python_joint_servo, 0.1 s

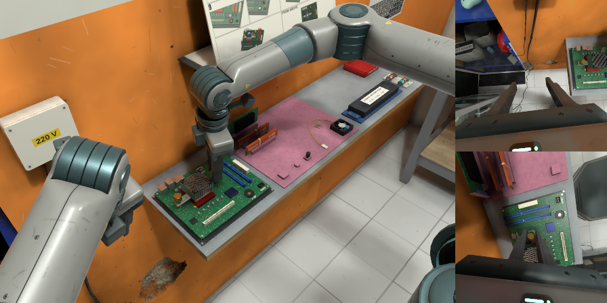R joints 93 2 -97 83 -93 86 -166, 617 89 907, 11 -6 -99, -92 38 -12, 25. L joints 90 75 -78 127 -100 87 56, 539 412 1009, 37 2 -93, 8 -100 1, 79. Torso joints 667. Base. Camera 122 486 1533, 56 -50 -66, -68 -73 -2
right.servo_j([1.630, 0.036, -1.698, 1.453, -1.617, 1.495, -2.900])
right.gripper.move(0.025)
left.servo_j([1.579, 1.315, -1.362, 2.213, -1.754, 1.519, 0.973])
left.gripper.move(0.079)
torso.move(0.667)
base.move(0.000, 0.000, 0.000)

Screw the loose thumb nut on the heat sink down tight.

right.servo_j([1.626, 0.040, -1.693, 1.455, -1.618, 1.496, -2.708])
right.gripper.move(0.000)
